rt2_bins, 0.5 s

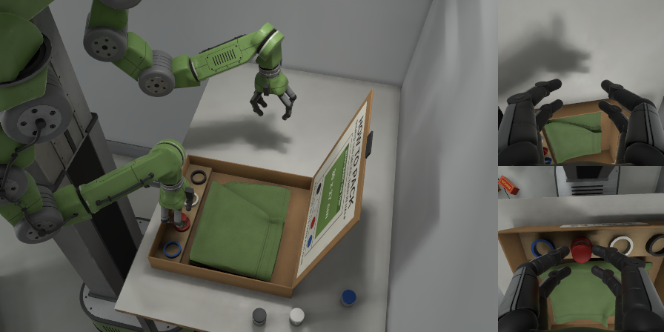R 231 -54 90, 0 0 -100, 1 100 0, 32, tips 18 -24 146, 18 24 146, -18 24 147, -18 -24 146. L 424 308 181, 12 0 -99, 99 -11 12, 59, tips 19 38 147, 18 -37 146, -18 -37 147, -18 37 147. Base. Camera 575 -666 1220, -14 58 -80, 97 23 0

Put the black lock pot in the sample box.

0 154 106 140 128 128 128 158 128 124 128 128 132 128 128 132 128 128 124 128 128 128 128 128 128 128 137 128 128 128 128 128 128 128 128 128 128 128 128 128 128 128
